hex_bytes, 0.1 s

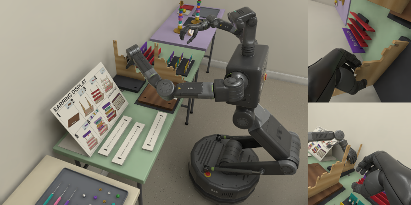R 207 735 1465, -50 76 -41, -82 -56 -5, 29, tips 15 25 124, 21 69 126, 4 69 126, -12 70 122, -27 72 109. L -162 864 1356, -53 82 20, -42 -5 -91, 24, tips 15 -27 124, 21 -66 125, 4 -66 125, -13 -66 121, -28 -69 110. Base. Camera 977, 0 66 75, 100 0 0

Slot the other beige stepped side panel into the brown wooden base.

800800800800800800B0F800800800800800800800800800800800800800800800800800800800800800C12800800800800800800800800800800800800800800800800800800
